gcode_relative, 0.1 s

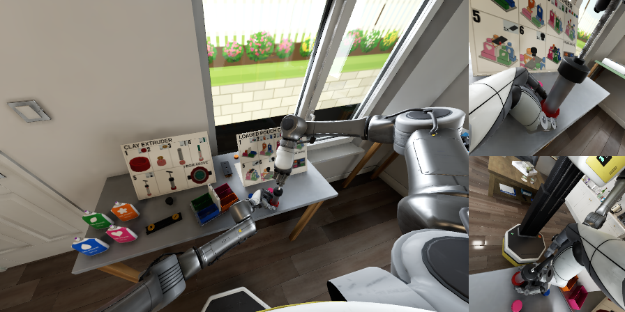R 497 -315 205, 0 -1 -100, -82 58 -1, 17, tips 15 27 134, 16 74 135, 7 47 80, -11 44 71. L 501 -313 17, -21 -80 -57, -97 25 0, 26, tips 13 -19 134, 16 -75 135, 7 -48 68, -11 -47 60. Camera 136 -23 747, 70 -16 -69, -22 -98 0

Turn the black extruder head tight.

T1 G91 G1 X-0.6 Y-0.2 Z4.5 A0.1 B0.1 C6.4 S21.7
T1 M100 (thumb) -0.1 -1.4 0.0
T2 G91 G1 X-0.1 Y-0.1 Z0.0 A0.0 B0.0 C0.0 S11.3
